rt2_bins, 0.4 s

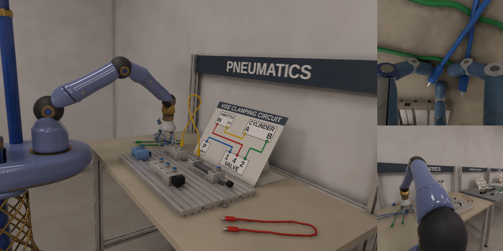R 627 27 0, 2 5 -100, 90 -43 0, 28, tips 0 -22 133, 19 11 131, -19 11 133. Base. Camera -78 -1221 461, 54 81 -23, 84 -55 6

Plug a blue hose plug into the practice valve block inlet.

0 128 128 128 128 128 128 213 128 132 129 126 127 129 131 126 128 128 128 128
